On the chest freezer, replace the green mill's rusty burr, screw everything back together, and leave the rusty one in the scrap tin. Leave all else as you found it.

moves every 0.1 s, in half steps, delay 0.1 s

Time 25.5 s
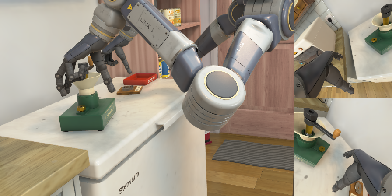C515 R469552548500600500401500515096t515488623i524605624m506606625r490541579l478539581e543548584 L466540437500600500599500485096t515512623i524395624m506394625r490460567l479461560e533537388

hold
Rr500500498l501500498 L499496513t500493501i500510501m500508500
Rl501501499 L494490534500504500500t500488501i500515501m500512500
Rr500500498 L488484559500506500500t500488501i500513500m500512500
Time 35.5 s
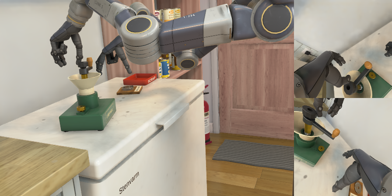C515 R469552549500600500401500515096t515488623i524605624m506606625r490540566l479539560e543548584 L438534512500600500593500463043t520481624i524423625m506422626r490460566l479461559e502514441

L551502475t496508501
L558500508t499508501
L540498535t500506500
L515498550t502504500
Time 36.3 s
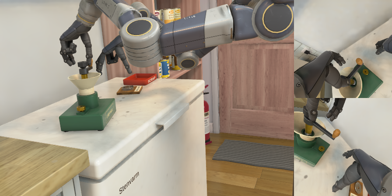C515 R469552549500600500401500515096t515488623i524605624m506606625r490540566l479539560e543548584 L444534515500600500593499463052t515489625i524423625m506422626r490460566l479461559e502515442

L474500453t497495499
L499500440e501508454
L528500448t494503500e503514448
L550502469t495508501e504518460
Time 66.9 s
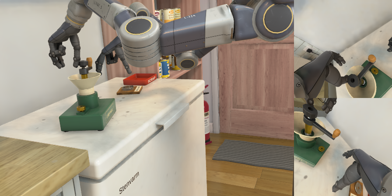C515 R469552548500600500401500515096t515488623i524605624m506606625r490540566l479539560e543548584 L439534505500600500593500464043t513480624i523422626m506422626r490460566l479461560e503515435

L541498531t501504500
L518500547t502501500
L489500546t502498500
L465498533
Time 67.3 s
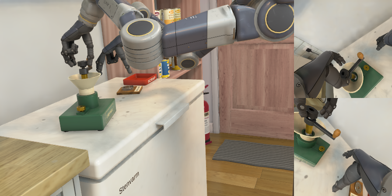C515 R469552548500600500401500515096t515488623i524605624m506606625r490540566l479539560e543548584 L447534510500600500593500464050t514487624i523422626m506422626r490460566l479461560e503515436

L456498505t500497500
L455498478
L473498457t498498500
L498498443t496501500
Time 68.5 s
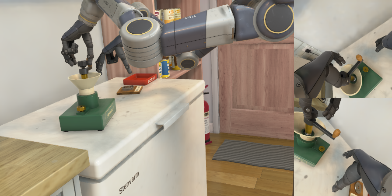C515 R469552549500600500401500515096t515488623i524605624m506606625r490540566l479539560e543548584 L446534513500600500593500464049t515486625i523422626m506422626r490460566l479461560e502515438

L456498482t499498500
L469498458t499498499
L493498446t497500499e501506463
L521500445t496504500e503512448
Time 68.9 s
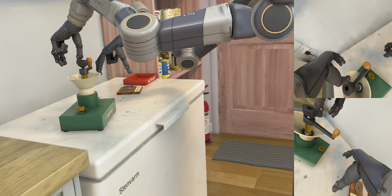C515 R469552549500600500401500515096t515488623i524605624m506606625r490540566l479539560e543548584 L437534512500600500593500464042t518479624i523422626m506422626r490460566l479461560e502513441

L545500466t497507500e505514453
L554500495t500507501e504512474
L545500524t501505500e500506506
L525498543
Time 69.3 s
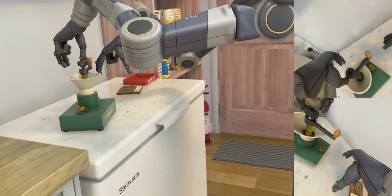C515 R469552548500600500401500515096t515488623i524605624m506606625r490540566l479539560e543548584 L444534505500600501593500464047t513484624i523422626m506422626r490460566l479461560e503515432

L498498548
L473498540t501498500
L458498515t501497500
L453498487t500496501
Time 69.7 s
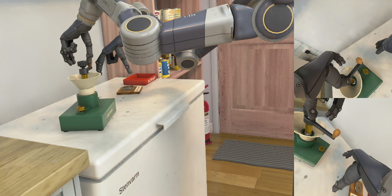C515 R469552549500600500401500515096t515488623i524605624m506606625r490540566l479539560e543548584 L444534514500600500593500464050t515487624i523422626m506422626r490460566l479461560e502514440

L466498463t499497500
L488498445t497499500
L517500446t496502500
L544500460t497506501e504516451
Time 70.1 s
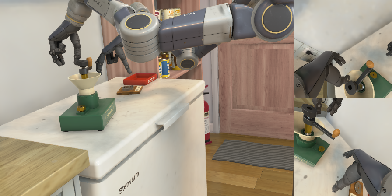C515 R469552549500600500401500515096t515488623i524605624m506606625r490540566l479539560e543548584 L437533511500600500593500464042t517479624i523422626m506422626r490460566l479461560e502513439

L557500488t499506501e504514468
L561502514t501504500e503510487
L541502516t502501500
L516500506
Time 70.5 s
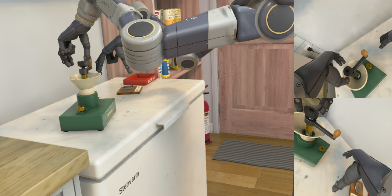C515 R469552548500600500401500515096t515488623i524605624m506606625r490540566l479539560e543548584 L446534505500600501593500464047t513484625i523422626m506422626r490460566l479461560e503516431

Lt501499500
hold
L501498498500504500500t500497500i500503500m500503500
L502498500500530500500t500494500i500506500m500506500
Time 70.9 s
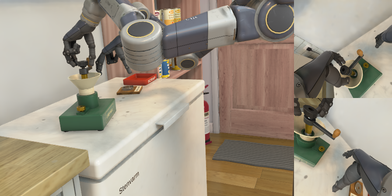C515 R469552548500600500401500515096t515488623i524605624m506606625r490540566l479539560e543548584 L449534507500600500593500464047t515484625i523422626m506422626r490460566l479461560e503516431

L502500500500564500500
L501502498500582500500t500495500i500506500m500506500
L501500498502584500500t500495500i500506500m500506500
L502498500502558500500t500495500i500506500m500506500
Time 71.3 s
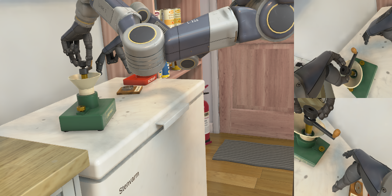C515 R469552548500600500401500515096t515488623i524605624m506606625r490540566l479539560e543548584 L450534507500600500571499430035t515479625i523428626m506429626r490460566l479461560e504519429

L502498501500524502500t500495500i500506500m500506500
Lt500499499i500506499m500503499
L504498499500498500500t501492498i500504499m500503498
L503500497500464500500t502484496i499506498m500506497r500500497l500500498e499494494
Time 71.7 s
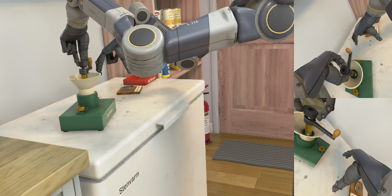C515 R469552548500600500401500515096t515488623i524605624m506606625r490540566l479539560e543548584 L449534507500600500550500414028t515477625i524434626m506434626r490460566l479461560e504519430

L503500497498422500500t503476493i499509497m500509496
L504498499500400500500t502478494r500500497l501500497
L502498501500394500500i498511497m500510496r500500497
L502498501500394500500r500500497l501500498e491468554
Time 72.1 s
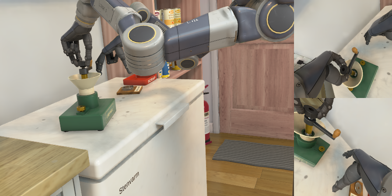C515 R469552548500600500401500515096t515488623i524605624m506606625r490540566l479539560e543548584 L450534506501600500585500447025t515474624i524434626m506434625r490460563l479461557e503518430

L502498501500394500500r500500497l500500498
L502498500500424502500
L504498499499468502500m499510497r500500497l500500498
hold
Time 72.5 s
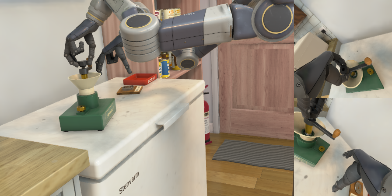C515 R469552548500600500401500515096t515488623i524605624m506606625r490540566l479539560e543548584 L449534507500600501599500512025t515474624i524434626m507434625r490460560l479461555e502512442

L502498500r500499497l500499498
L502498500500500498500
hold
Lt502482495i499510497m500508497r500499499l500499499
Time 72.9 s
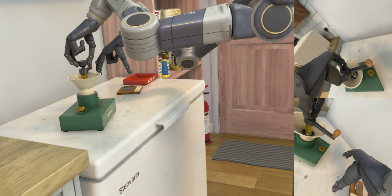C515 R469552548500600500401500515096t515488623i524605624m506606625r490540566l479539560e543548584 L449534507499600500598501519025t515474624i524434626m506435625r490459557l479460553e502512443

Lt501492498i500505499m500504499
Lt500501500i500499500m500499500r500500501l500500501
Lt500502500i500498500m500498500r500501501l500501501
Lt500502500i499497500m500497500
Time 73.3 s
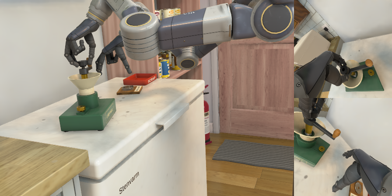C515 R469552548500600500401500515096t515488623i524605624m506606625r490540566l479539560e543548584 L449534507500600500598500519027t515475624i524433626m506434626r491458557l478459552e502512443

Lt500503500i500496500m500497500
Lt500509500i500491500m500490500r500500502l500500502
Lt500507500r500502503l501501504
Lr500501505l501501503
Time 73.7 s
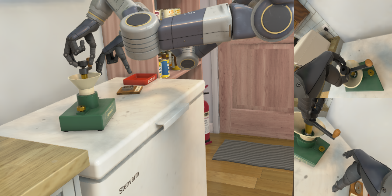C515 R469552549500600500401500515096t515488623i524605624m506606625r490540566l479539560e543548584 L450534507500600500598500519036t515479624i524428626m506429626r491459558l478460553e502512443

Ll500500502
Ll500500502
Lr500500502
L502500500l500500502
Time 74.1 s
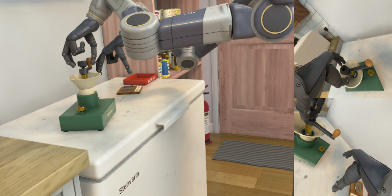C515 R469552549500600500401500515096t515488623i524605624m506606625r490540566l479539560e543548584 L450534507500600500598500519047t515484624i524423626m506422626r491460563l478461557e502512443

Lr500500502l500500502
hold
L486502512500506500500r499499502
L462506528500516500500
L448504523500522500500
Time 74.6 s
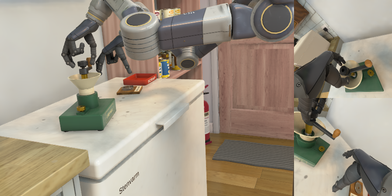C515 R469552548500600500401500515096t515488623i524605624m506606625r490540566l479539560e543548584 L448535508500600500599500517047t515484624i524423626m506422626r490460565l478461559e502512444

L447500503500524502500e499490504
L461498477500524502500e498496476
L481498455500522502500
L508500451500522500500t496501500
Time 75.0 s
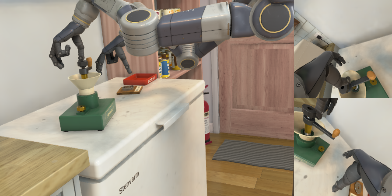C515 R469552549500600500401500515096t515488623i524605624m506606625r490540566l479539560e543548584 L437535510500600500600500500046t518483624i524423626m506422626r490460566l478461559e502510445

L537500460502524500500
L555500488502524500500t497509501
L556498519500524502500t499507501
L537498542498524500500t500504500
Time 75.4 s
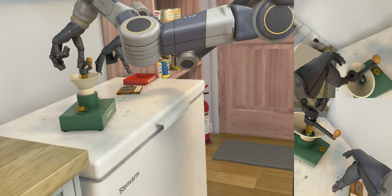C515 R469552548500600500401500515096t515488623i524605624m506606625r490540566l479539560e543548584 L442535503501600501599500483046t513483624i524423626m506422626r490460566l478461559e503515434

L512500555500522500500t501501500
L485498549500518500500t502498500
L463498532500514500500t502497500e499482535
L455498501500508500500e500484516
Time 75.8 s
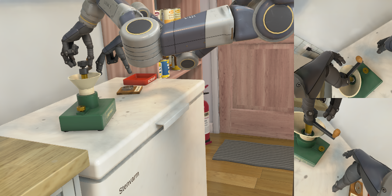C515 R469552549500600500401500515096t515488623i524605624m506606625r490540566l479539560e543548584 L446535513500600500594500467050t514487625i524423626m506422626r490460566l478461559e502515439

L458498473t500497500
L478498452
L503500439t496501500
L531502449t495506500
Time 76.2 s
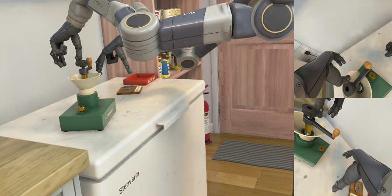C515 R469552549500600500401500515096t515488623i524605624m506606625r490540566l479539560e543548584 L437534511500600500593500464040t519478624i524423626m506422626r490460566l478461559e502512440

L553502472t497510500
L553498507t500508500
L542498535t501505500e499496511
L516500548500500500500t502501500
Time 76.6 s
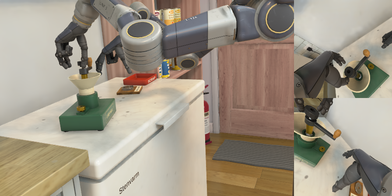C515 R469552548500600500401500515096t515488623i524605624m506606625r490540566l479539560e543548584 L444535504500600500593500464046t513484624i524423626m506422626r490460566l478461559e503516432

L487498547t502498500
L466498527
L454498505t501497500
L457498478
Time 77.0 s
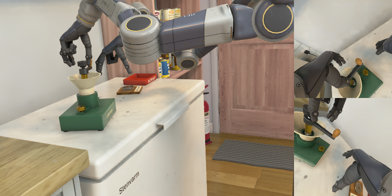C515 R469552549500600500401500515096t515488623i524605624m506606625r490540566l479539560e543548584 L444535515500600500593500464049t516486624i524423626m506422626r490460566l478461559e502513440

L472498453t498498500
L500500444t497501500
L528502448t496504501
L548500471t498508501e504514460
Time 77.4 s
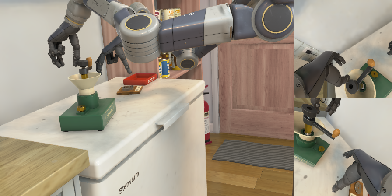C515 R469552549500600500401500515096t515488623i524605624m506606625r490540566l479539560e543548584 L437534510500600500593500464041t517478624i524423626m506422626r490460566l478461559e502513438

L556498500t500507501e503508479
L542498529t501504500e500500506
L520498547t502502500
L491498548t502499500
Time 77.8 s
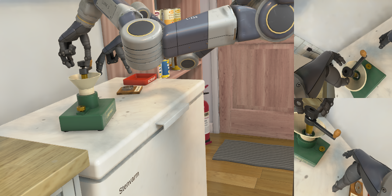C515 R469552548500600500401500515096t515488623i524605624m506606625r490540566l479539560e543548584 L447535507500600500593500464049t513486625i524423626m506422626r490460566l478461559e503515433

L468500535t501498500
L457498509t501497500
L456498482t499497499
L471498458
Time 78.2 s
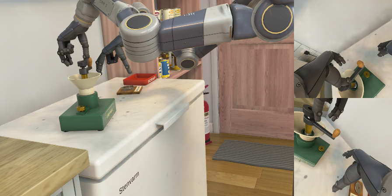C515 R469552549500600500401500515096t515488623i524605624m506606625r490540566l479539560e543548584 L441534515500600500593500464048t516485625i524423626m506422626r490460566l478461559e502513442

L494498444
L522500449t496504500
L547502466t498507501e505516453
L555498497t500506501
